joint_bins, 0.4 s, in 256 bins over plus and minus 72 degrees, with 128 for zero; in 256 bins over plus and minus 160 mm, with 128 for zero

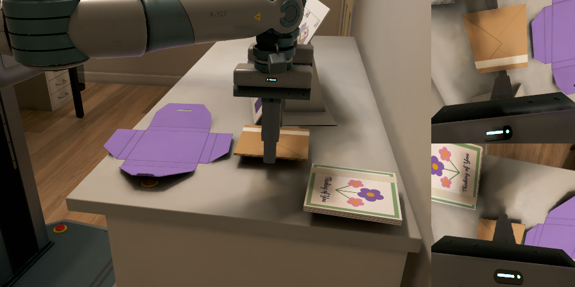R joints 90 20 -91 67 90 -89 -50, 746 -140 859, 1 0 -100, -99 -10 0, 0. L joints 107 3 -126 62 -57 69 143, 730 23 858, 0 0 -100, -99 -10 0, 0. Torso joints 606. Base. Camera 872 -836 1224, -28 85 -44, 95 31 -2

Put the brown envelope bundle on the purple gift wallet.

130 130 129 132 129 126 130 1 132 129 129 132 129 129 131 1 128 128 128 128
